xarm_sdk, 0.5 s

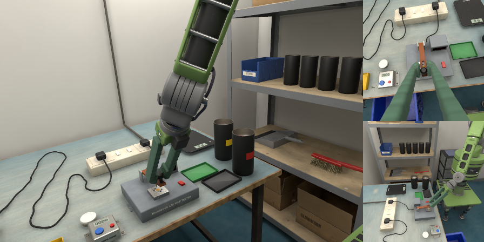R 510 -525 126, 0 -55 -84, -100 1 0, 20. Camera 763 63 502, -47 -82 -33, -85 52 -7
arm.set_servo_cartesian([509.8, -524.9, 125.7, 179.9, -33.4, -90.4])
arm.set_gripper_position(122)

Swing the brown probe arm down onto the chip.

arm.set_servo_cartesian([511.0, -519.3, 108.2, 179.8, -32.3, -90.3])
arm.set_gripper_position(105)
